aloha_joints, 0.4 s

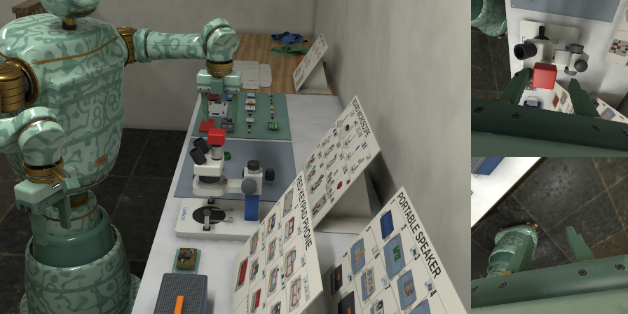R joints 90 80 -71 102 134 -124 65, 436 -465 238, 0 0 -100, 0 -100 0, 53. L joints 103 15 -73 82 142 -138 -132, 524 54 313, 3 0 -100, 95 32 3, 65. Torso joints 286. Base. Camera 1117 -1066 826, -39 81 -44, 89 45 3
[1.800, 0.262, -1.266, 1.430, 2.478, -2.413, -2.302, 0.59, 1.575, 1.395, -1.241, 1.785, 2.333, -2.163, 1.143, 0.48, 0.286, 0.000, 0.000, 0.000]

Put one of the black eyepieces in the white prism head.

[1.677, 0.558, -1.249, 1.738, 2.232, -2.242, -2.131, 0.53, 1.579, 1.396, -1.240, 1.786, 2.339, -2.169, 1.146, 0.49, 0.284, 0.000, 0.000, 0.000]
